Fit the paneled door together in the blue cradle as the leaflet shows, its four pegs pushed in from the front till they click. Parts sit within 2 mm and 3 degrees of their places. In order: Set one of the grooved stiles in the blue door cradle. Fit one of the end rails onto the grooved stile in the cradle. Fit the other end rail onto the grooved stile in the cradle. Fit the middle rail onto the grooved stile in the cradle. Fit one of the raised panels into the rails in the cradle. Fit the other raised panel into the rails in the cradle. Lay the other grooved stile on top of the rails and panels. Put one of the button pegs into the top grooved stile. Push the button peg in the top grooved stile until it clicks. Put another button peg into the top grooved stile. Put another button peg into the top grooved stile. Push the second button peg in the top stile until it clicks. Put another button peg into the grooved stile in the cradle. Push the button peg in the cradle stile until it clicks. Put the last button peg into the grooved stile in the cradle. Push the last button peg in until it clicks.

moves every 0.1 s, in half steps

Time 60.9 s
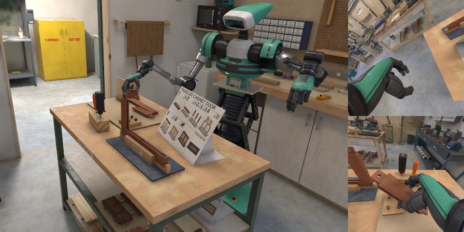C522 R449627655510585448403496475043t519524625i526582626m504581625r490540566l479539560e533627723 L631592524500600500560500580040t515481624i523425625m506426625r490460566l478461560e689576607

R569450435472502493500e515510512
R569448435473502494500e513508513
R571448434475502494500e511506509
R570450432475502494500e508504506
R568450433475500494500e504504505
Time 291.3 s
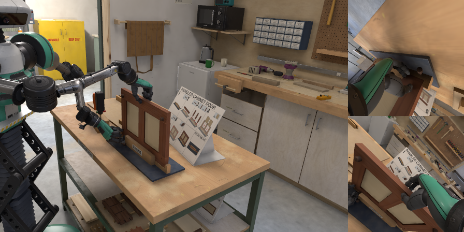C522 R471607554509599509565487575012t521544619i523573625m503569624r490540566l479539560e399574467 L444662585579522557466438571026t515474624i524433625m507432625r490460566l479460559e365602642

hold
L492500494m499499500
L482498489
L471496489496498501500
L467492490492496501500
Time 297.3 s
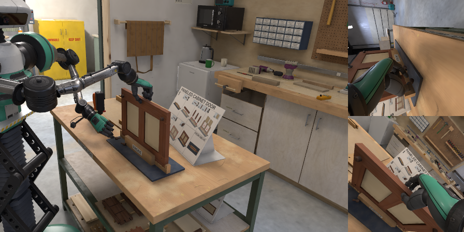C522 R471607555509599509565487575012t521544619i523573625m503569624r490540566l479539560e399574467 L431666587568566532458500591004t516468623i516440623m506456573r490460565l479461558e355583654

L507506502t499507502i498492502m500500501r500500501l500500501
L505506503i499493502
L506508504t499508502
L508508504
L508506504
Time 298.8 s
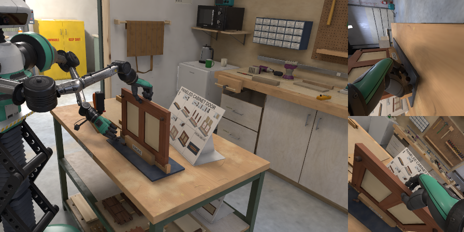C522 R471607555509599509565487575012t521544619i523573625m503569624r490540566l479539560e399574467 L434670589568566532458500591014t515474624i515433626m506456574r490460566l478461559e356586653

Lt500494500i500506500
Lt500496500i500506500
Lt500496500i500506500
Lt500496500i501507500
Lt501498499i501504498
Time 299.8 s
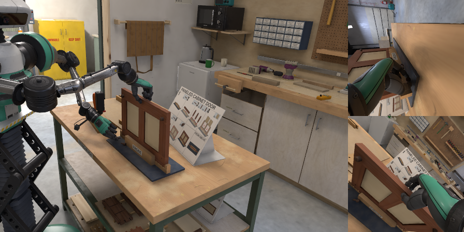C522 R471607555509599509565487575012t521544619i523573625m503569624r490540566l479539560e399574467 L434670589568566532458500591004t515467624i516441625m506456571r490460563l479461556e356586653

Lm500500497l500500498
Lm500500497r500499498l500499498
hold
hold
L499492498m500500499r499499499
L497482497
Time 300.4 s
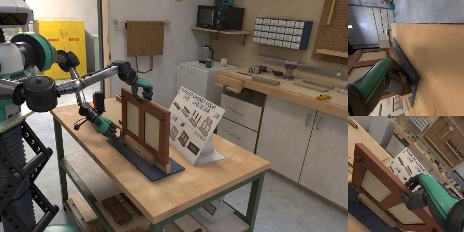C522 R471607555509599509565487575012t521544619i523573625m503569624r490540566l479539560e399574467 L434670588568566532458500591004t515467624i516441625m507456567r490459560l479460554e356585653

L494468496
L489458493
L489456491
L489462491
L492476494
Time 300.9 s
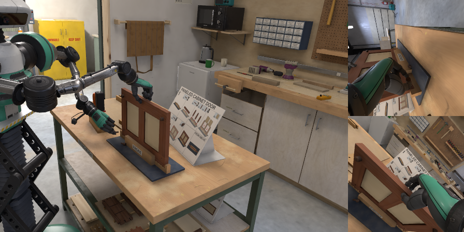C522 R471607555509599509565487575012t521544619i523573625m503569624r490540566l479539560e399574467 L432661587568566531458500591004t515467624i516441625m507456566r490459559l479459554e356578655

hold
hold
hold
L498492507499496503500
L494486515497492503500
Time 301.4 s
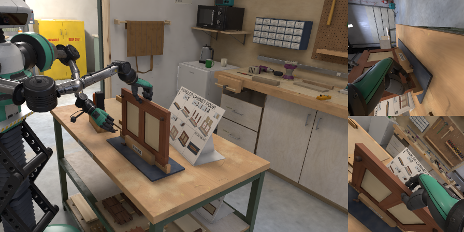C522 R471607555509599509565487575012t521544619i523573625m503569624r490540566l479539560e399574467 L431658587567567532457500590004t515467624i516441625m507456566r490459559l479459554e356577655

L493482522496484506500
L494482525494476508500
L495482529492470509500
L496482531491466510500
L494482534491464511500
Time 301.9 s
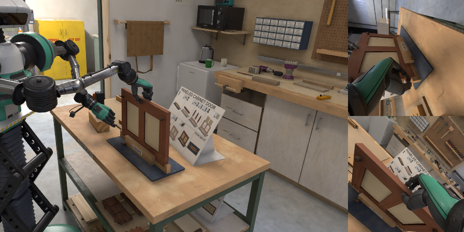C522 R471607555509599509565487575012t521544619i523573625m503569624r490540566l479539560e399574467 L429654595552574542435502576004t515467624i516441625m507456566r490459559l479459554e355570656

L495480535492466513500
L498480537492466513500
L498480537494464513500
L498478537494464513500
L500476538494466513500
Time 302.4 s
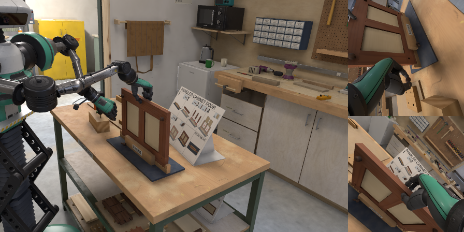C522 R471607555509599509565487575012t521544619i523573625m503569624r490540566l479539560e399574467 L427648605527583549414498551004t515467624i516441625m507456566r490459559l479459554e355563656

L501476540492466515500
L502474544492466515500
L505472545494466513500
L507470546494466513500
L510468547492464515500
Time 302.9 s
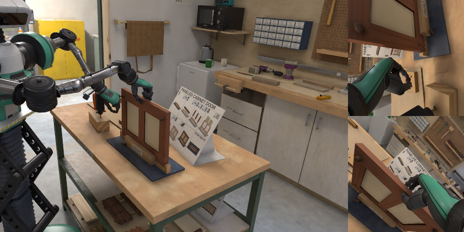C522 R471607555509599509565487575012t521544619i523573625m503569624r490540566l479539560e399574467 L428642617501588547403488523004t515467624i516441625m507456566r490459559l479459554e354555656

L512464549492464515500e490490501
L516462554494464513500
L519460557494466513500l500500499
L524458559494466513500
L531454561493464511500
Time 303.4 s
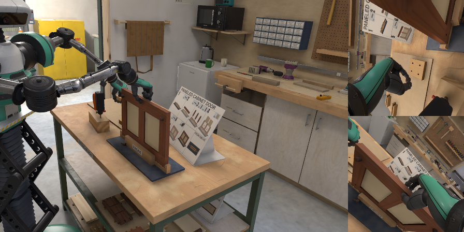C522 R471607555509599509565487575012t521544619i523573625m503569624r490540566l479539560e399574467 L431632631478590539403478495004t515467624i516441625m507456566r490458559l478459553e352553656

L539450565492464509500t501493498i501507498m500500499r500499499
L545448569492464507500t501494499i500505499
L553446571493466504500i501506499
L560446572492468501500t501493498i501508498
L567452572490470495500t501494498i501507498
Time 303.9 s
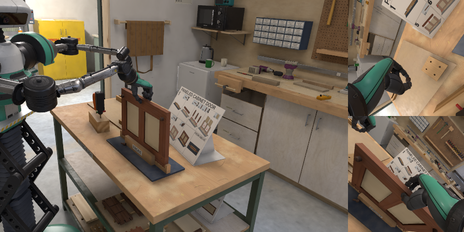C522 R471607555509599509565487575012t521544619i523573625m503569624r490540566l479539560e399574467 L445617650463591519411471464003t515467624i516441626m507456566r490458558l478459553e358564656

L572460569489474491500t501493498i501508498m500500499r500500499
L573474560485480486500t501491498i501509497l500499499
L572488552483486480500t501490497i501510496m500499498r500499498
L564508540480492477500t501489497i502511496l500499499
L555524526477500476500t501487496i502512496
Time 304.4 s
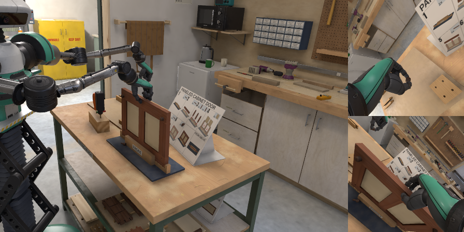C522 R471607555509599509565487575012t521544619i523573625m503569624r490540566l479539560e399574467 L464614663475597496413476457004t515467624i516441625m507455564r490457557l478458552e371577650

L538542512475506477500m500500499r500500499l501500499
L522554501475512477500
L506562492473516477500
L492564484472518480500
L480566477473518484500
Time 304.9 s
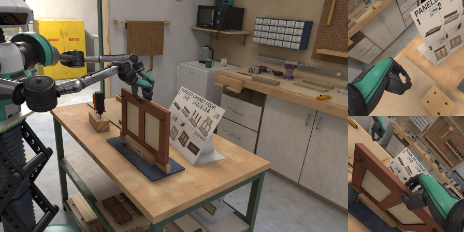C522 R471607555509599509565487575012t521544619i523573625m503569624r490540566l479539560e399574467 L467630661490596473405483474003t515466624i516441626m507455563r490457556l478458551e367581650

L468566475472520486500
L459562472472522486500
L449558469471522489500t502489497i502511496
L440552467469522489500t502488496i502512495
L432546466469520489500
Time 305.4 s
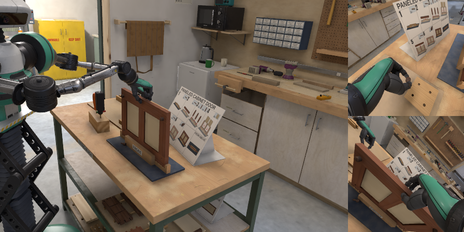C522 R471607555509599509565487575012t521544619i523573625m503569624r490540566l479539560e399574467 L455645652493587451400491497003t515466624i516441625m507455563r490457556l478458551e356586652

L426540468470520491500i502512496
L425536473471520491500
L433532478476516491500e463536489
L448532484484510495500
L469528489490506497500t501491497i502511496
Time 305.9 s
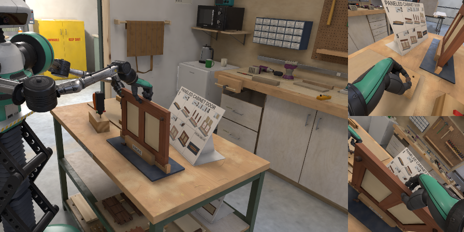C522 R471607555509599509565487575012t521544619i523573625m503569624r490540566l479539560e399574467 L439654645492576435401499511003t516466624i516441625m507455563r490457556l478458551e345595650

L485526494496504499500t501495499i501507498
L495514497t500496499i500506499m500500501r500500501l500500501
L497504499498502501500i500505499m500500502
Lr500501502l500501502
Lm500501502
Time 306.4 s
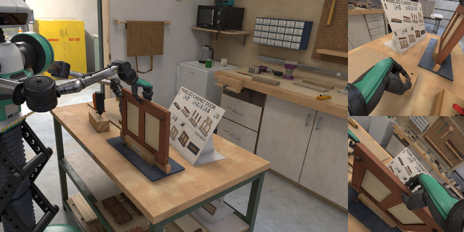C522 R471607555509599509565487575012t521544619i523573625m503569624r490540566l479539560e399574467 L437656645491574434401500513004t515467624i516441626m507455564r490458558l478459552e345598649

L500500500
L500504500
L501508502502498499500
L503510501
L503510501501500497500
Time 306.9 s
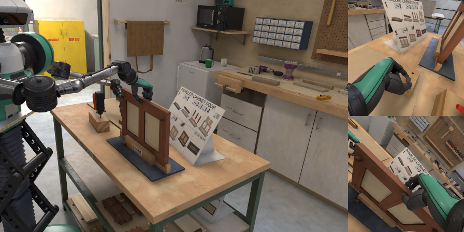C522 R471607555509599509565487575012t521544619i523573625m503569624r490540566l479539560e399574467 L438658645492575434401500512004t515467624i516441626m507456565r490458558l478459553e346599648

L500508500
L500508500502500499500
L500508500
L500508500
L499508498
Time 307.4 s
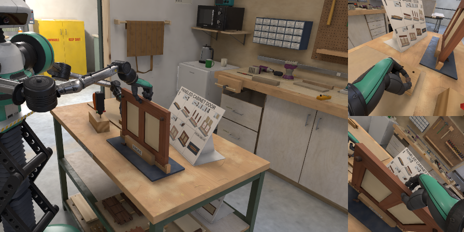C522 R471607555509599509565487575012t521544619i523573625m503569624r490540566l479539560e399574467 L438661645492576435401501513004t515467624i516441626m507456565r490458558l478459553e347600648

L500506500
L500506500
L500506500
hold
hold
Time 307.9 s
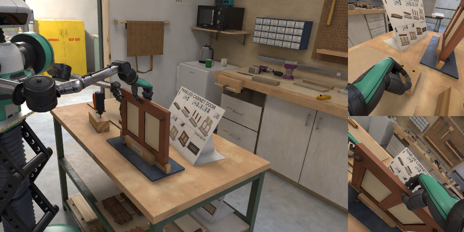C522 R471607555509599509565487575012t521544619i523573625m503569624r490540566l479539560e399574467 L438662645492576435401501513004t515467624i516441626m507456565r490458558l478459553e347601647

hold
Lt500497499i500503499
Lt500499500i500501500
Lt500501500i500499500
Lt500502500i500498500
Lt500502500i500498500
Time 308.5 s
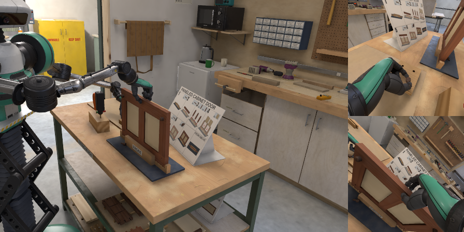C522 R471607555509599509565487575012t521544619i523573625m503569624r490540566l479539560e399574467 L438662645492576435401501513005t515468624i515439626m507456565r490458558l478459553e347601647

Lt500503500i499497500
Lt500507500i499491500m500500502r500500502l500500502
Lt500506500i500493499m500499504l500500503
Lm500500504l500500503
Lt500501500m499499504r500500502l500500503
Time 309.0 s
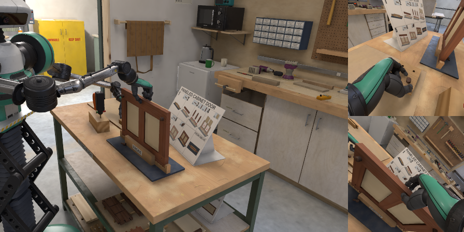C522 R471607555509599509565487575012t521544619i523573625m503569624r490540566l479539560e399574467 L438662645492576435401501513016t515475624i515431625m507456568r490458560l478460555e347601647

Lm499500502
Lm500500502r500500502
Lm500500502r500500502l501500501
Lm500500502r500500502
Lm500500502r500500502
Ll500501501
L498494501r500501501
L498482501r500501501
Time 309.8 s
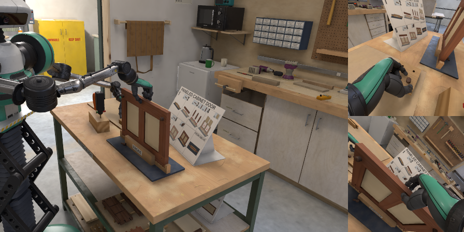C522 R471607555509599509565487575012t521544619i523573625m503569624r490540566l479539560e399574467 L438661645492576435401501512017t515476624i515431625m506456574r490459565l478461559e347601647

L499472498l501500501
L499464498r500501501l501500501
L500462500
L500468500
L499478498
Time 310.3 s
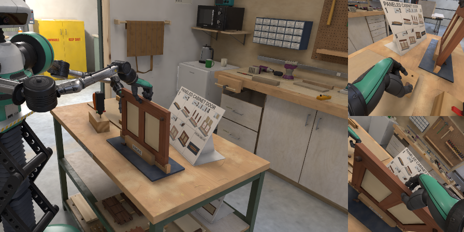C522 R471607555509599509565487575012t521544619i523573625m503569624r490540566l479539560e399574467 L438653645492576435401501512017t515476624i515431625m506456574r490460566l479461560e344597649

Le497490505
hold
hold
hold
Lt500504501i500495502m500501505
Lt500515502i502483502m499497521
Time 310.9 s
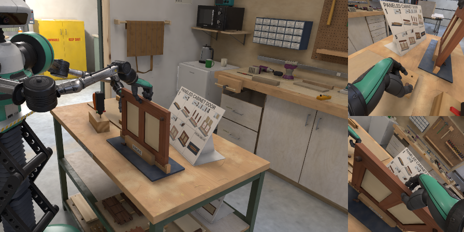C522 R471607555509599509565487575012t521544619i523573625m503569624r490540566l479539560e399574467 L438652645492576435401501513021t515478625i515427626m506457577r490460566l479461560e344596650

Lt500527501i505474501m498475543
Lt500531498i506474498m498448545
Lt500522497i506482498m501447528
Li504489497m502461508
Lt500504499i502495499m502482500
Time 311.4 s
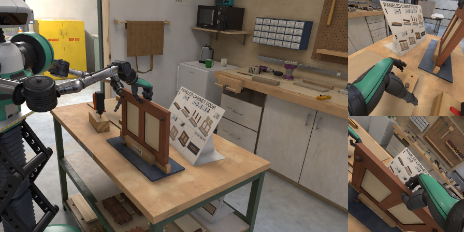C522 R471607555509599509565487575012t521544619i523573625m503569624r490540566l479539560e399574467 L438652645492576435401501513096t515511623i523395624m506398626r490460566l479461560e344596650

hold
L500498500499502498500t500498501i500507501m500503500
L500498500503508497500t500491501i500513501m500510499
L500498500504514494500t500488501i500513500m500511499
L500496500508520491500t500487501i500511500m500512500
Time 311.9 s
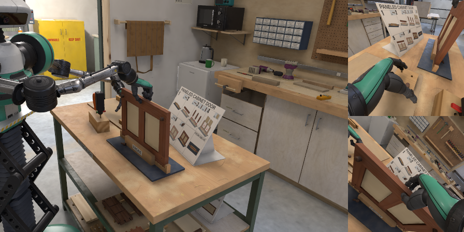C522 R471607555509599509565487575012t521544619i523573625m503569624r490540566l479539560e399574467 L438652645490577437402503518085t515505624i523407625m506404625r490460566l479461560e346596650

L501496497509528489500i500512500m500513500
L501496497510532486500i500513500m500513500
L501494497510534486500t500498498i500512500m500512500
L499496496510534486500t500493499i500511500m500512500
L501496496510534486500t500490499i500505500m500506500
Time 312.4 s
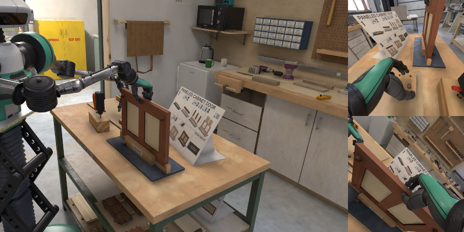C522 R471607555509599509565487575012t521544619i523573625m503569624r490540566l479539560e399574467 L438652645483584449413512549051t515492624i523426625m506425625r490460566l479461560e353596649

L499496496512534485500t500489500i500504500m500505500
L499496498512534485500t500488500m500503500
L499496498510534486500t500496500i500503500
L501496496510534486500t501485497i499509498m500509498r500500498l500500498
L501496496511534488500t500498500i501500500m500501500r500500501l500501500
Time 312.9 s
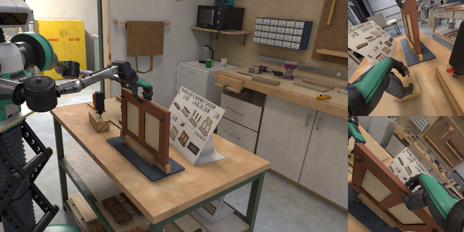C522 R471607555509599509565487575012t521544619i523573625m503569624r490540566l479539560e399574467 L438651645481592464435516574028t515476623i523434624m506432624r490460565l479461559e360596647

L499496496513534487500t501491498i500503499m500504499r500500499l500500499
L499496496512534485500t500503501i501495501m500496501r500500501l500500501
L499496496510534486500
L499494496510534486500
L497496497510534486500
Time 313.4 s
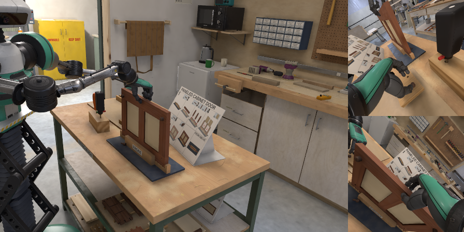C522 R471607555509599509565487575012t521544619i523573625m503569624r490540566l479539560e399574467 L438650644485597480464513592033t515477624i524429625m506429625r490460566l478461560e365595646

L497496499510534486500
L499496496510534486500
L499496496510534486500
L497498497510534486500e502488506
L497500497510532486500
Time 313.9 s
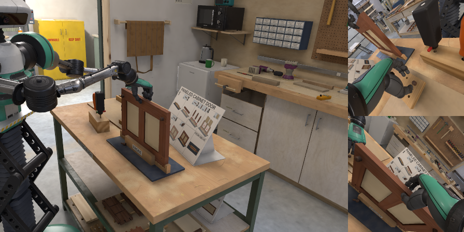C522 R471607555509599509565487575012t521545619i523573625m503569624r490540566l479539560e399574467 L438650644493600494496506600033t515477624i524429625m506429625r490460566l478461560e367594646

L497504497511528488500
L497510499508524491500
L497518499504518494500
L499524498503510497500
L500522500
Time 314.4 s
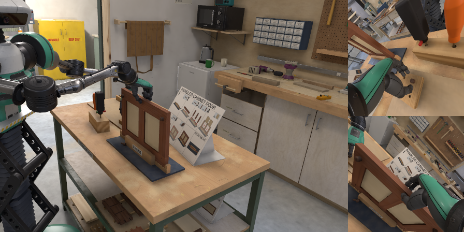C522 R471607555509599509565487575012t521544619i523573625m503569624r490540566l479539560e399574467 L438654644499600500513500599033t515477624i524429625m506429625r490460566l478461560e367594646

L500512500
hold
hold
L497514499499500498500
L497528499
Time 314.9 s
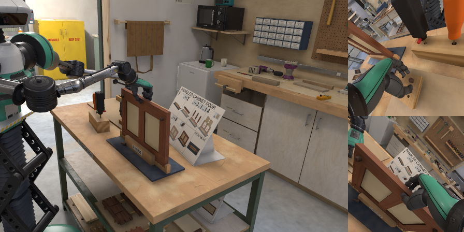C522 R471607555509599509565487575012t521544619i523573625m503569624r490540566l479539560e399574467 L438658644500600500513500599033t515477624i524429625m506429625r490460566l478461560e367595645

L499534498
L499530498501500497500
L499518498
hold
hold
hold
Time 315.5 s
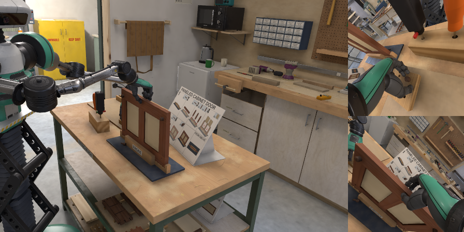C522 R471607555509599509565487575012t521544619i523573625m503569624r490540566l479539560e399574467 L438663644501600500513500599033t515477624i524429625m506429625r490460566l478461560e368597644

Lt500496500i500505500m500504500
hold
Lt500496500i500505500m500504500
Lt500497500i500505500m500504500
Lt500497500i500505500m500504500
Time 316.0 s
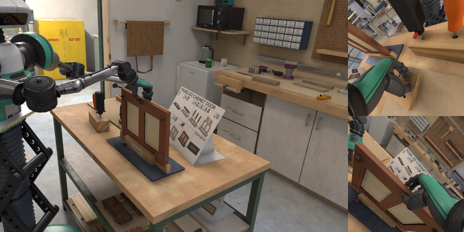C522 R471607555509599509565487575012t521544619i523573625m503569624r490540566l479539560e399574467 L438663644501600500513500599022t515472624i524436625m506434625r490460566l478461560e368597644

Lt500497500i500505500m500504500
Lt499497500i500505500m500504500
Lt499497500i500505500m500504500
Lt500497500i500505500m500505500
Lt500496500i500506500m500505500
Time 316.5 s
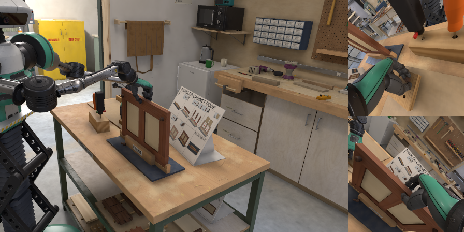C522 R471607555509599509565487575012t521544619i523573625m503569624r490540566l479539560e399574467 L438663644501600500513500599011t515468624i524443626m506441625r490460566l478461560e368597644

Lt500498500i500501499m500505500
Lt500501500i499500499m500505500
Lt500497499i499504499m500500499
Lt501492498i499506499m500501499r500500499l501500499
Lt501491498r500500497l501500497
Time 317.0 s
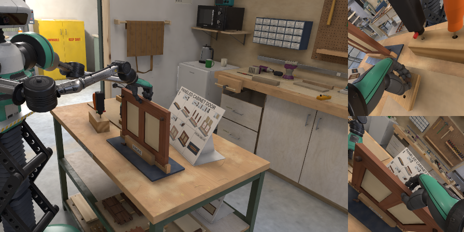C522 R471607555509599509565487575012t521544619i523573625m503569624r490540566l479539560e399574467 L438663644501600500513500599009t515468624i524444626m506443625r490460565l479461559e368597644

Li499506498m500502499
Lr500500497
Li498506498m500503498r500500497l500500498
Ll500500498
Lr500500497l500500498
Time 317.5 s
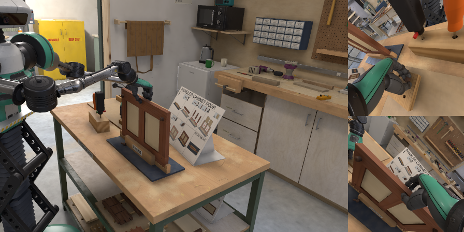C522 R471607555509599509565487575012t521544619i523573625m503569624r490540566l479539560e399574467 L438663644501600500513500599008t515467624i524444626m506444624r490460561l479461555e368597644

Lm500502499l501499498
Lt501496499i499503499m500501500r500500499l500500499
L500500500t500499500i501500500m500500501r500500501l500500501
Lt500501500i500499500m500499500
Lt500502500i500498500m500498500
Lt500503500i499498500m500497499
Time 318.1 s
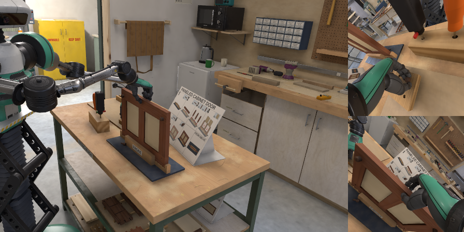C522 R471607555509599509565487575012t521544619i523573625m503569624r490540566l479539560e399574467 L438663644501600500513500599010t515468624i525443626m506443625r490460561l479460555e368597644

Lt500503500i500497500m500497500
Lt500504500i500491499m500494500r500500502l500500502
Lt500501500i500491499l500501502
Li499494499r500500502l501501502
Lt501499500i499500500r500500502l500500502
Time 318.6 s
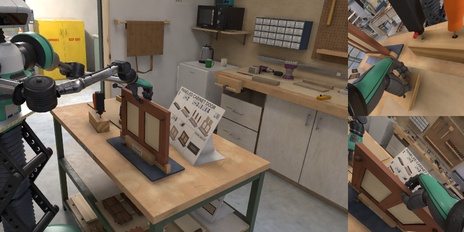C522 R471607555509599509565487575012t521544619i523573625m503569624r490540566l479539560e399574467 L438663644501600500513500599022t514472624i524433625m506436625r490460563l479461557e368597644

Lr500500502l500500502
Lr500500502
hold
L498496501r500499501
L498494501
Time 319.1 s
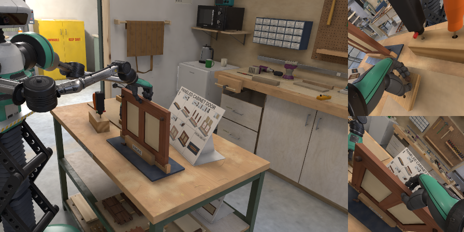C522 R471607555509599509565487575012t521544619i523573625m503569624r490540566l479539560e399574467 L438663644501600500513500599021t515471624i523435625m506436625r491460565l478461559e368597644

hold
L499496498
hold
hold
hold
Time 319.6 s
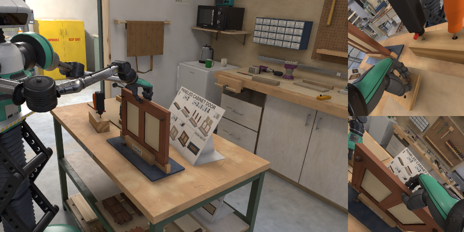C522 R471607555509599509565487575012t521544619i523573625m503569624r490540566l479539560e399574467 L438662644501600500513500599021t515471624i523435625m506436625r491459566l478461559e367597644

hold
Lt500495500i500504500m500504500
hold
Lt500495500i500505500m500504500
Lt500496500i500505500m500504500
